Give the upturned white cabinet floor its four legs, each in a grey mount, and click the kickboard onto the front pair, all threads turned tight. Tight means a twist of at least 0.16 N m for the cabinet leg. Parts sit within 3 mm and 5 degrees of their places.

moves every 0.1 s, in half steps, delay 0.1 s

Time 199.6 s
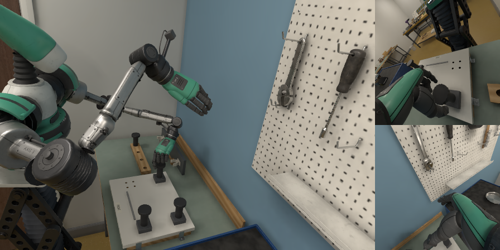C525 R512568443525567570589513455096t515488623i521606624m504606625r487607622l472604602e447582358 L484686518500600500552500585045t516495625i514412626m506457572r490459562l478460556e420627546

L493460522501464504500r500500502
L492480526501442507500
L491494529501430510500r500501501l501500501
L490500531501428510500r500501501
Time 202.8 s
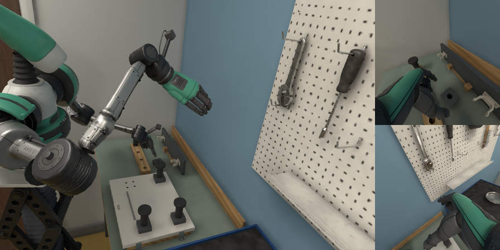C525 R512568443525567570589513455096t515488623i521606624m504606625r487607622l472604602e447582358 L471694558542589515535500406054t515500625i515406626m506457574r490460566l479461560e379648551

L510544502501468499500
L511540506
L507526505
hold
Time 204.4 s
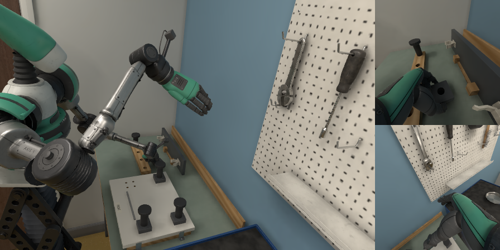C525 R512568443525567570589513455096t515488623i521606624m504606625r487607622l472604602e447582358 L477714561539588526556500417033t515487625i515420626m506457574r490460566l479461560e392653538

Lt501482497i502521496
Lm500500497r500500497l501499497
Lt502478497i503521496m500500497r500500497l501499497
Lm500500497r500500497
Lm500500497r500500497l500500498
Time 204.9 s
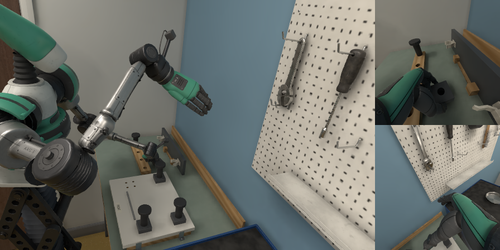C525 R512568443525567570589513455096t515488623i521606624m504606625r487607622l472604602e447582358 L477714561539588526556500417032t515487624i515423625m506457570r490460562l479460556e392653538

L499494499
L495468491m500500497r500499497l500500498e492496515
L487444482
L465448459500504500500m500500497l500499498
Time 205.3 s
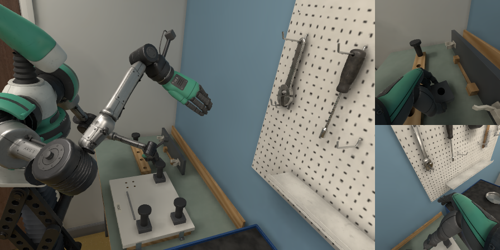C525 R512568443525567570589513455096t515488623i521606624m504606625r487607622l472604602e447582358 L477711561539588526556500417031t515486625i516423625m506457566r491460559l479460553e391652539

L445466434500506500500
L437480422500508500500m500499498r499499499l500499499
L436486418500508500500e445522475
L436488418501508501500e439530450
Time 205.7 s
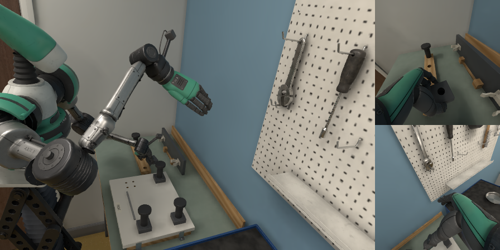C525 R512568443525567570589513456096t515488623i521606624m504606625r487607622l472604602e447582358 L467702548540588524553499415032t515486625i516423625m506456563r490459557l479459552e382654541

L437488419501508501500m500499500r500498499l500499499e434532436
L437488419500508500500e431528427
L435486419500508500500e429520421
L435486419500508500500e430512423
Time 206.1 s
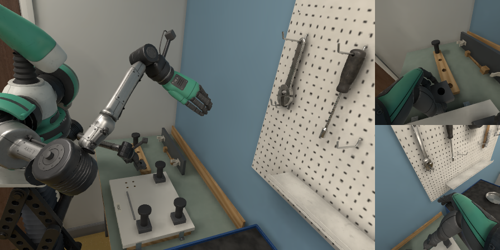C525 R512568443525567570589513456096t515488623i521606624m504606625r487607622l472604602e447582358 L453700530541588522547499412032t515486625i516423625m506455563r490457556l478458551e368661528

L437486419501508499500e441502443
L437488419503508500500e454496467
L439488420501506501500e463494477
L450498427500506500500e473496479
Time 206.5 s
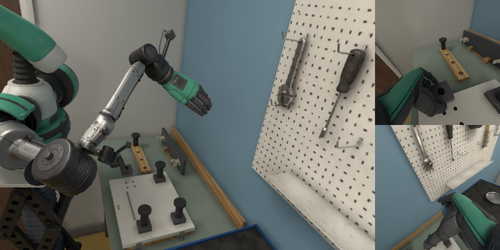C525 R512568443525567570589513456096t515488623i521606624m504606625r487607622l472604602e447582358 L439696512543588520542500409032t515486625i516423625m506455563r490457556l478458551e354661516

L465508437500506500500
L493518466
L516524494
L517518506
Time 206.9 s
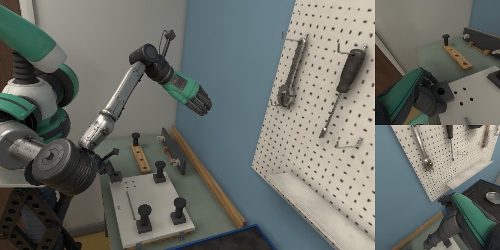C525 R512568443525567570589513455096t515488623i521606624m504606625r487607622l472604602e447582358 L432697499543588518538500408032t515486625i516423625m506455563r490457556l478458551e350661512

hold
hold
hold
hold
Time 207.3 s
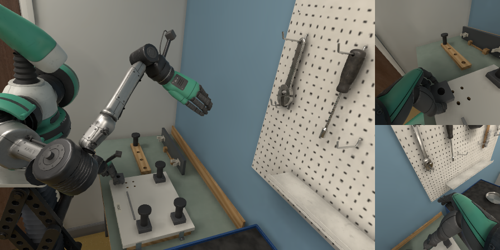C525 R512568443525567570589513455096t515488623i521606624m504606625r487607622l472604602e447582358 L434700500543588518538500408032t515486625i516423625m506455563r490457556l478458551e352661511

hold
hold
hold
hold
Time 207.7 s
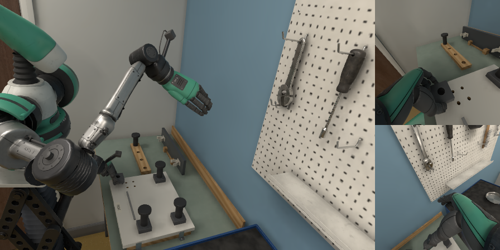C525 R512568443525567570589513455096t515488623i521606624m504606625r487607622l472604602e447582358 L434700500543588518538500408032t515486625i516423625m506455563r490457556l478458551e352661511

L528504510499500499500
L553510520499502496500
L554512521
L543510518500500497500
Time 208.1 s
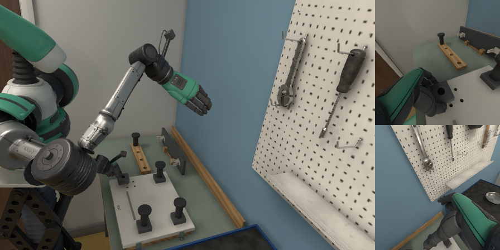C525 R512568443525567570589513455096t515488623i521606624m504606625r487607622l472604602e447582358 L441701503545588517538499407032t515486625i516423625m506455563r490457556l478458551e355662511

L525504510e518502505
hold
hold
hold
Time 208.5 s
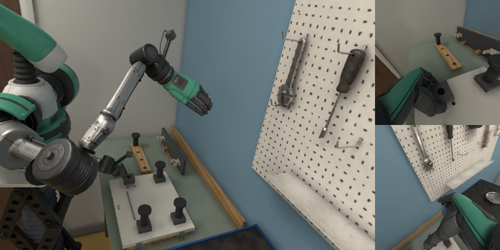C525 R512568443525567570589513455096t515488623i521606624m504606625r487607622l472604602e447582358 L446702505546587517538499407032t515486625i516423625m506455563r490457556l478458551e359663512

hold
hold
L500500500t503478496i501521496
hold
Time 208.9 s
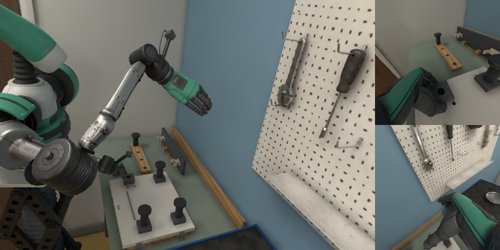C525 R512568443525567570589513455096t515488623i521606624m504606625r487607622l472604602e447582358 L446702505546587517538499407032t515486625i516423625m506455563r490457556l478458551e359663512

L501500499
L504502496
L509502495
L510502493
